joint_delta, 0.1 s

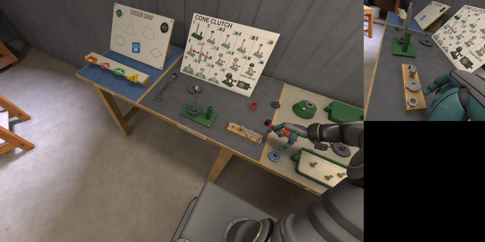R joints 12 25 -7 107 50 69 -91, 428 24 898, -34 26 -90, 59 81 1, 42, tips 13 2 105, 12 76 105, 5 37 62. Torso joints 499. Base. Camera 1 194 1459, 48 28 -83, 50 -87 0

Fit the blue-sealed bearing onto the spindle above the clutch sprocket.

R557518471514511500456501t500499500i500500500m500500500 B500500500
